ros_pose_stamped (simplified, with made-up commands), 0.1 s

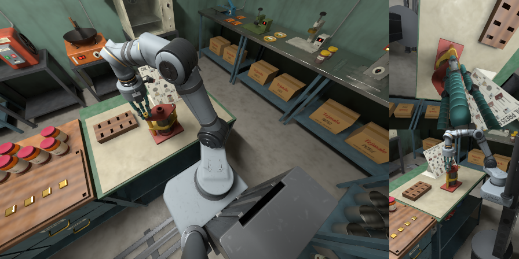R 506 96 230, 0 -1 -100, 51 86 0, 29. Base. Camera -1 129 747, 46 -31 -83, -56 -83 0
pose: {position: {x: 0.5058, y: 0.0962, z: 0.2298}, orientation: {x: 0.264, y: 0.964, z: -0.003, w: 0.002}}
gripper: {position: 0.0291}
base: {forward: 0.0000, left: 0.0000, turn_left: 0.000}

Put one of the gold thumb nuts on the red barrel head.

pose: {position: {x: 0.5050, y: 0.0968, z: 0.2244}, orientation: {x: 0.264, y: 0.964, z: -0.004, w: 0.001}}
gripper: {position: 0.0203}
base: {forward: 0.0000, left: -0.0001, turn_left: 0.000}
